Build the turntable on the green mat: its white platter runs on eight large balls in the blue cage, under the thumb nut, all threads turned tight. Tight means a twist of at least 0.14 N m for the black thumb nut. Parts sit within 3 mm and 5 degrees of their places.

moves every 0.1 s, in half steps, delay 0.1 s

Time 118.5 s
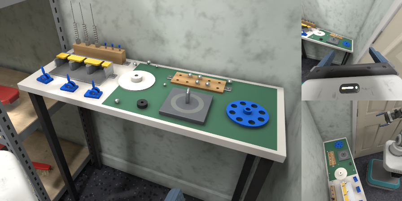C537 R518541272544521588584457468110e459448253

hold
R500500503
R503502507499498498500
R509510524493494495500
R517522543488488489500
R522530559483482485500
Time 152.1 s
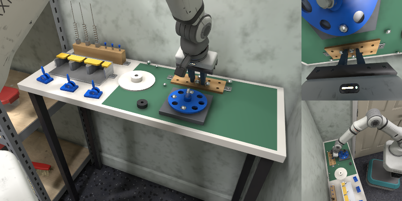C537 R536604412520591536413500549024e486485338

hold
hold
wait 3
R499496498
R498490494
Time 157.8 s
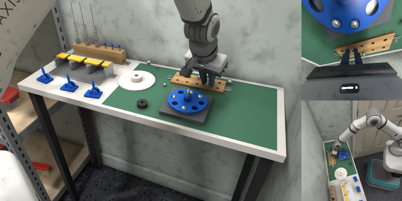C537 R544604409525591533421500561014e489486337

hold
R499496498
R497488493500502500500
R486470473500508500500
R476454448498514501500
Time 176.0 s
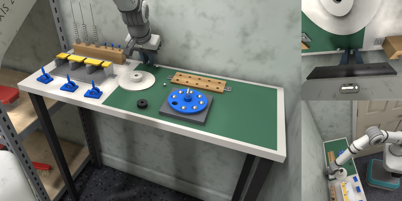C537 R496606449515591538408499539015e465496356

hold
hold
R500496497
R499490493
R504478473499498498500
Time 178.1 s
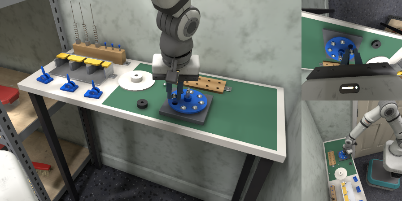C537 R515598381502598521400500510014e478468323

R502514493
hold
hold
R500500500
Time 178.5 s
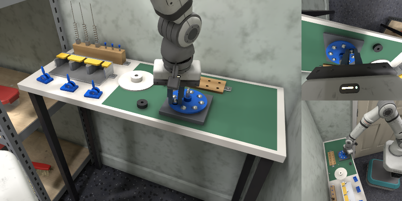C537 R515600380502598520400500509014e479468324

hold
hold
R500500500500500500510
hold
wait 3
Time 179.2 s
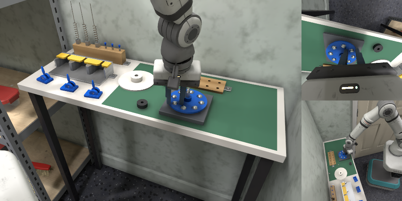C537 R515600380502598520400500509024e479468324

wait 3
R498494501
R497488505500500500511
R482478522503502500500
R464472544504506499530
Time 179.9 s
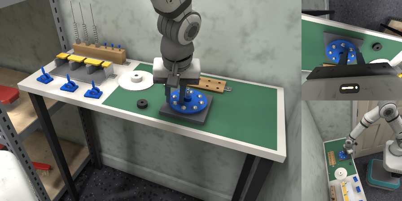C537 R514598382502598521400500510024e478467324

R446476570506512498500
R434484584507514499500
R429492590509516498500
R429494590509518498500
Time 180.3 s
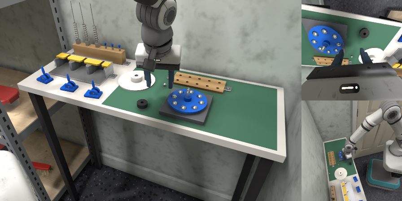C537 R501594397505597525402500519054e469467329

R432496588509516498500
R439500580507514499500
R452506564506510501500
R466510548504506499500
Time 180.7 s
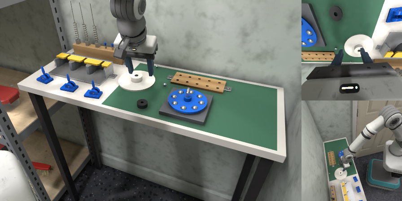C537 R488594413509595529404500529054e462471336

R481512531503504500500
R491512518
R498508507
R500504503
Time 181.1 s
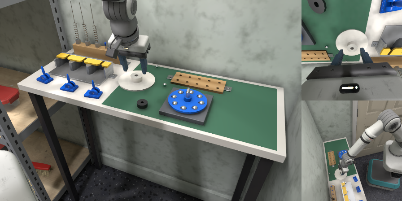C537 R486597418509595530405500531054e461473340

hold
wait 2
R501508502
R502520506500500500496
R502534512
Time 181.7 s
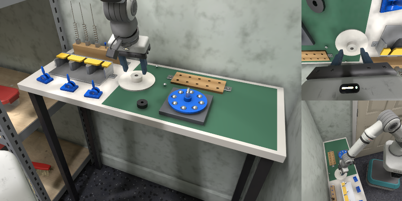C537 R486598418509595530405500531054e461475341

R503540513
R503532510
R502516506
R501504502
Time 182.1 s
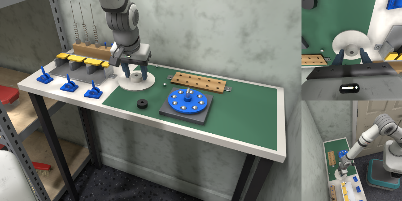C537 R486605421509595530405500531050e462479345

hold
R499500498500500500477
hold
hold
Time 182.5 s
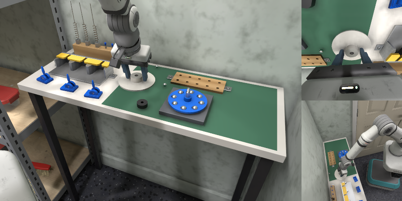C537 R486605421509595530405500531043e462479345

R500500500
hold
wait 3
R500494500
R502486499
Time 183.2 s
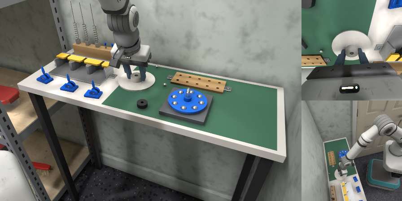C537 R486605421509595530405500531039e462479345

R511460491500504500500
R522436477500508500500
R545428456500514500500
R564438439500518500500
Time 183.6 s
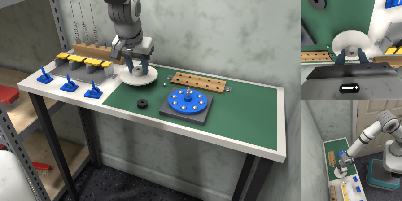C537 R491594416511595529407500536039e463472338

R578456424500522500500
R583468418500524500500
R584476417499524498500
R586478418499522498500
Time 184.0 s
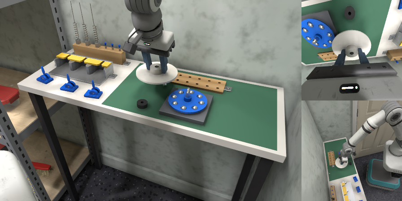C537 R507587400515595527413499550039e468465327

R581482422500520500500
R575488427500518500500
R556500445499512498500
R535508464499506498500
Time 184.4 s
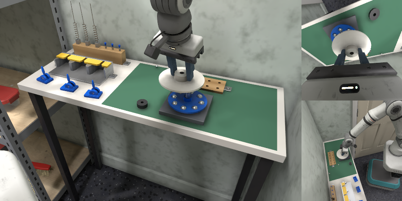C537 R523585386518595525420499560039e473462319

R516512485
R506508495
R500506500
R500504500
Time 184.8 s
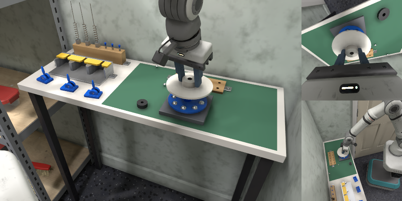C537 R525587384519595525420500561039e475463319

hold
R500502500
hold
hold
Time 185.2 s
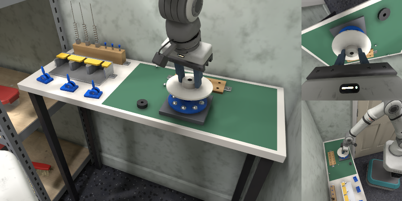C537 R525587384519595525420500561039e475463319

hold
R499502498
R497504500
R497514500
R498522501
R500530500
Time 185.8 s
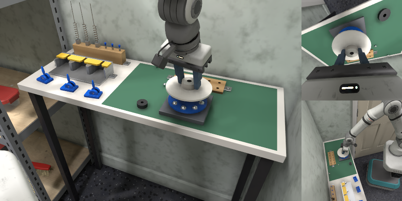C537 R524589384519595525420500561039e476465321

R500530500
R500528500
R499524498
R500518500
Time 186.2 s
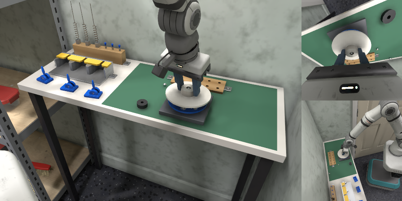C537 R524595384519595525420500561039e478468324

R500506500
hold
hold
hold
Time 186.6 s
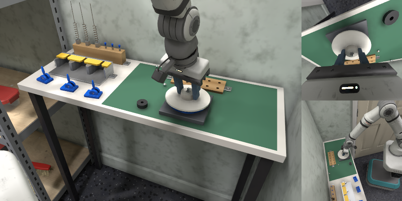C537 R524597384519595525420500561039e479468324

R499502498500500500513
hold
hold
hold
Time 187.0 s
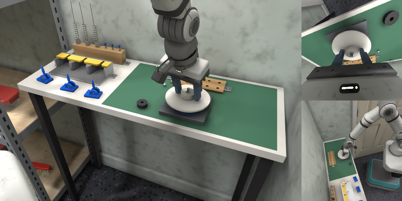C537 R524597384519595525420500561052e479468324

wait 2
R500496500
R500488500498500501500
R497466500497500503500
R487448500494498505500
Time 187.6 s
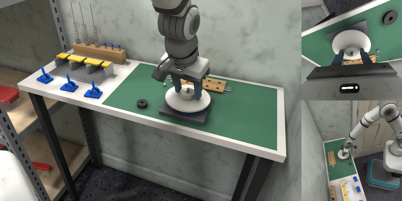C537 R524595384518595524420500561052e478467323

R457446501489494509500
R426460503482490512493
R403492504478488515500
R399522505477490516500
